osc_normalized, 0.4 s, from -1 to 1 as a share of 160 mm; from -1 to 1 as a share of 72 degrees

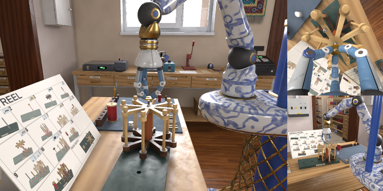R 453 254 220, 1 1 -100, -35 94 0, 18, tips 0 -15 145, 16 9 146, -16 9 146. Base. Camera 419 904 405, 7 -96 -28, -100 -7 0

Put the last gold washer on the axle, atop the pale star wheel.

[-0.015, -0.020, -0.054, 0.000, 0.000, 0.000, 0.95, 0.000, 0.000, 0.000, 0.000, 0.000, 0.000, 0.000, 0.000, 0.000, 0.000, 0.000, 0.000]
